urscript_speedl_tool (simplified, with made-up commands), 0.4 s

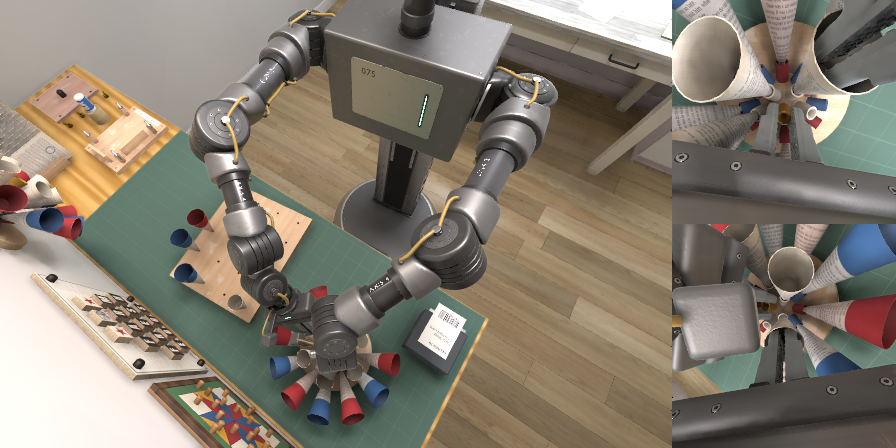R -114 789 69, 35 87 -35, -94 34 -10, 5. L -63 843 25, -9 100 4, 47 1 88, 14. Base. Camera 925, -6 91 40, 100 7 0

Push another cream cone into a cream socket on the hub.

right: speedl(in_tool([-0.001, 0.003, -0.022, 0.01, -0.01, 0.00]), a=5)
right: rq_move(255)
left: speedl(in_tool([0.000, 0.000, 0.000, 0.00, 0.00, 0.00]), a=5)
left: rq_move(233)
set_base([0.000, 0.000, 0.002])
